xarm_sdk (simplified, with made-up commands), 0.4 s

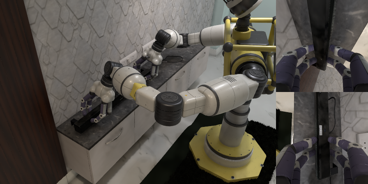R 725 -14 75, 40 24 -89, 89 -33 31, 41, tips 30 -30 233, 29 36 232, -29 38 235, -29 -38 234. L 909 483 72, 38 24 -89, -90 33 -30, 50, tips 30 40 234, 29 -36 235, -29 -34 231, -29 33 233. Camera 314 1580 1119, 22 -78 -58, -96 -26 0
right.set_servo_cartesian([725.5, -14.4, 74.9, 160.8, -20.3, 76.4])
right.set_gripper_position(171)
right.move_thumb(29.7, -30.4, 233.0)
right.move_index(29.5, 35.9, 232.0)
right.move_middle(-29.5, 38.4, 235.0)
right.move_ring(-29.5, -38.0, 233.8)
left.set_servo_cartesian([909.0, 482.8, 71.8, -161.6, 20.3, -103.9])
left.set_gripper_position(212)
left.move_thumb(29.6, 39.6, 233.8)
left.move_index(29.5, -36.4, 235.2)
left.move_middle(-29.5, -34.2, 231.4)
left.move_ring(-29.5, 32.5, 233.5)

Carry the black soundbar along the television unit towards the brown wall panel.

right.set_servo_cartesian([725.8, -12.1, 52.9, 160.7, -19.7, 76.4])
right.set_gripper_position(109)
right.move_thumb(29.5, 0.8, 219.3)
right.move_index(29.5, -4.7, 217.5)
right.move_middle(-29.5, -15.0, 209.7)
right.move_ring(-29.5, 12.0, 210.9)
left.set_servo_cartesian([909.3, 484.8, 54.0, -161.1, 18.9, -103.7])
left.set_gripper_position(149)
left.move_thumb(29.5, 4.5, 220.6)
left.move_index(29.5, 16.3, 209.1)
left.move_middle(-29.5, 3.8, 218.4)
left.move_ring(-29.5, -14.1, 211.7)
